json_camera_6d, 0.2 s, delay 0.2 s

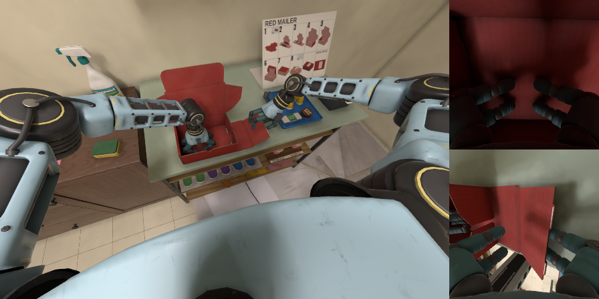R 139 -101 664, -50 54 68, 82 4 58, 52, tips 19 -34 117, 19 34 117, -19 34 117, -19 -34 117. L -108 -6 657, -3 49 87, 95 -25 17, 23, tips 19 20 109, 19 -19 109, -19 -21 109, -19 20 109. Base. Head -17 61. Camera 570, 3 -49 -87
{"right": {"position": [0.139, -0.101, 0.664], "rotation": [-0.281, -0.842, 0.460, 0.817, 0.042, 0.576], "gripper": 0.052, "thumb": [0.019, -0.034, 0.117], "index": [0.019, 0.034, 0.117], "middle": [-0.019, 0.034, 0.117], "ring": [-0.019, -0.034, 0.117]}, "left": {"position": [-0.108, -0.006, 0.657], "rotation": [-0.297, -0.837, 0.460, 0.954, -0.246, 0.168], "gripper": 0.023, "thumb": [0.019, 0.020, 0.109], "index": [0.019, -0.019, 0.109], "middle": [-0.019, -0.021, 0.109], "ring": [-0.019, 0.020, 0.109]}, "base": [0.000, 0.000, 0.000], "head": [-0.305, 1.071]}

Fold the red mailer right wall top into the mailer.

{"right": {"position": [0.104, -0.119, 0.590], "rotation": [-0.286, -0.841, 0.460, 0.692, 0.151, 0.706], "gripper": 0.066, "thumb": [0.019, -0.041, 0.127], "index": [0.019, 0.042, 0.129], "middle": [-0.019, 0.042, 0.128], "ring": [-0.019, -0.042, 0.128]}, "left": {"position": [-0.108, 0.000, 0.666], "rotation": [-0.294, -0.838, 0.459, 0.955, -0.244, 0.167], "gripper": 0.024, "thumb": [0.019, 0.020, 0.109], "index": [0.019, -0.020, 0.111], "middle": [-0.019, -0.019, 0.111], "ring": [-0.019, 0.019, 0.111]}, "base": [0.000, 0.000, 0.000], "head": [-0.302, 1.069]}
